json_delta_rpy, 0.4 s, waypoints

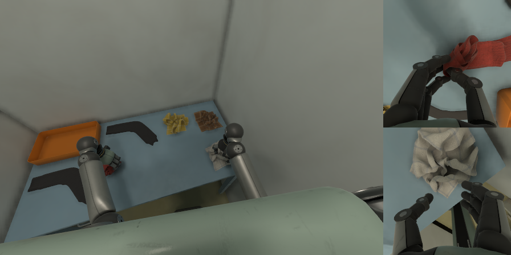R 424 -234 905, 1 1 -100, -57 -82 -1, 57, tips 0 -38 145, 23 37 147, 0 37 147, -23 37 147. L 481 381 852, -1 -6 -100, 26 96 -6, 3, tips 0 7 146, 23 -2 146, 0 -14 149, -23 3 144. Base. Head -9 54. Camera 126 -11 1625, 57 -9 -81, -15 -99 0

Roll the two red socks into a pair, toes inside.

{"right": {"position": {"x": -0.1, "y": 0.1, "z": 0.0}, "rotation": {"roll": 0.1, "pitch": 0.0, "yaw": 0.0}, "index": {"index_x": 0.0, "index_y": 0.3, "index_z": 0.0}, "middle": {"middle_x": 0.0, "middle_y": -0.4, "middle_z": 0.1}, "ring": {"ring_x": 0.0, "ring_y": -0.3, "ring_z": 0.0}}, "left": {"position": {"x": -0.8, "y": 10.4, "z": 4.5}, "rotation": {"roll": -14.4, "pitch": 3.4, "yaw": 4.2}, "grip": 0.00, "thumb": {"thumb_x": 0.0, "thumb_y": -12.8, "thumb_z": -6.9}, "index": {"index_x": 0.0, "index_y": 4.0, "index_z": -1.9}, "middle": {"middle_x": 0.0, "middle_y": 13.9, "middle_z": -5.3}, "ring": {"ring_x": 0.0, "ring_y": 1.0, "ring_z": -0.6}}, "base": {"forward": 0.0, "left": -0.1, "turn_left": 0.0}}
